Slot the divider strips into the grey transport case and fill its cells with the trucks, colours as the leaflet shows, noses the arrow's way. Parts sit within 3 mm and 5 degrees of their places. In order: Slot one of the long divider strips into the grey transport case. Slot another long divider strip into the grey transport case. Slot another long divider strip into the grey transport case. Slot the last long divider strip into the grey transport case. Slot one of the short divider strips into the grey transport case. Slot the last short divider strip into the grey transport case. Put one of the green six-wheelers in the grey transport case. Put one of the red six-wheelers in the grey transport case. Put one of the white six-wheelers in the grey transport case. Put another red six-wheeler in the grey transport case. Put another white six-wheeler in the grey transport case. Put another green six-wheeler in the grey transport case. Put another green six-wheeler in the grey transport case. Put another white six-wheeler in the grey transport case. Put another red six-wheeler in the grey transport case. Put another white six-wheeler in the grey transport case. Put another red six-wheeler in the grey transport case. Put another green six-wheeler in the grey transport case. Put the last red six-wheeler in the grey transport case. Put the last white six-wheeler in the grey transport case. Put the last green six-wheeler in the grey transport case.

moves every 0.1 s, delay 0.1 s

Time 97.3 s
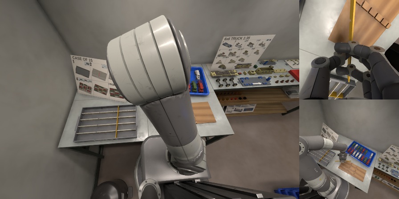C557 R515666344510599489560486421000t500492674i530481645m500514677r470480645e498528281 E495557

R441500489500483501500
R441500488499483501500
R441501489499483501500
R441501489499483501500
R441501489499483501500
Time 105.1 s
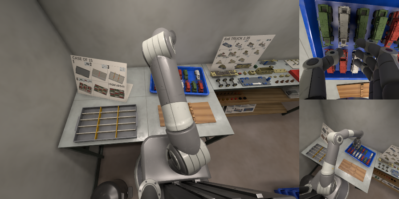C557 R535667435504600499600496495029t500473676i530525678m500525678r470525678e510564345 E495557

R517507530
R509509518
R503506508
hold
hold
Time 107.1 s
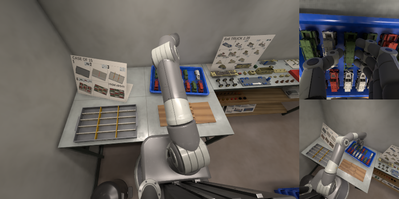C557 R541678443504600500600496494025t500475676i530522679m500523678r470523678e516576353 E495557

Rt500500499i500500499m500496501r500499500
Rt500505498i500497499m500499500r500497499
Rt500512496i500494498m500496499r500494498
Rt500520493i500490497m500493497r500490497
Rt500521492i500489496m500491496r500489496
R500499500
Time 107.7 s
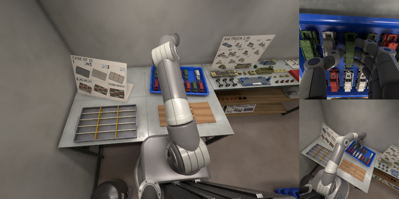C557 R541678443504600500600496494021t500477676i530521678m500522678r470522678e516576353 E495557

R500491500i500488496m500490496
R500480500
R500473500
R499471498
R497473487500499500500
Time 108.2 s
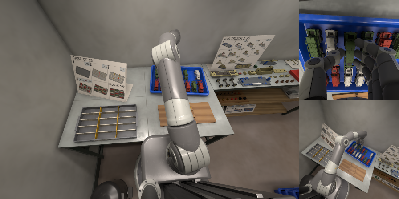C557 R541669443504600500600496494021t500477676i530521678m500521678r470521678e516571351 E495557

R494478473500497500500
R491486458500488500500e485461469
R488494449500478499500e487458462
R485499444499472499500
R484500443499469499500
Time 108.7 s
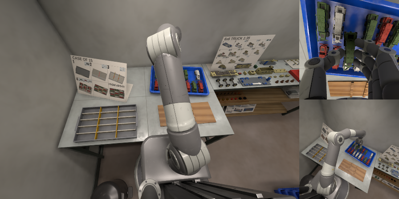C557 R537661423504600502598496518021t500477676i530521678m500521678r470521678e511549332 E495557

R482500444499467499500
R478500445499467499500
R474501447499468499500
R470501449499468499500
R466501452500468499500
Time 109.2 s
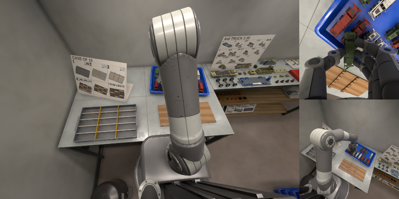C557 R524661392504600505569494572021t500477676i530521678m500521678r470521678e514531309 E495557

R463501455500468500500
R459501459499468500500
R455501463499468500500
R452501467500470500500
R449502472500473500500
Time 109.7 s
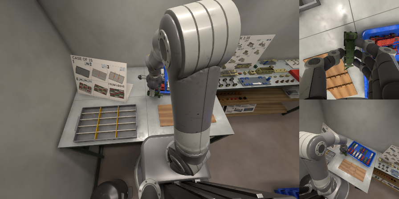C557 R502662369501600507514493599021t500477676i530521678m500521678r470521678e517525294 E495557

R446502476499483500500
R444502481499494500500
R442502484
R441502486
R441502488
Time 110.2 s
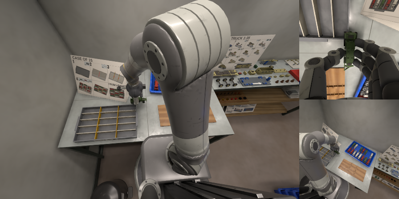C557 R471663358500600507493493600021t500477676i530521678m500521678r470521678e507527293 E495557

R441502489e470510500
R441502488
R441501488
R445501490
R451502491
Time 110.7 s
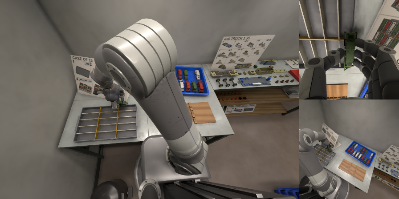C557 R438664351501600507493493600021t500477676i530521678m500521678r470521678e491534293 E495557

R463503492
R475503495
R488501498
hold
hold
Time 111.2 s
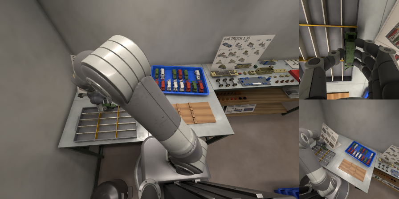C557 R423666348500600507493493600021t500477676i530521678m500521678r470521678e484538293 E495557

hold
R501507500500499501500
R501514500
R501521500
R501523500
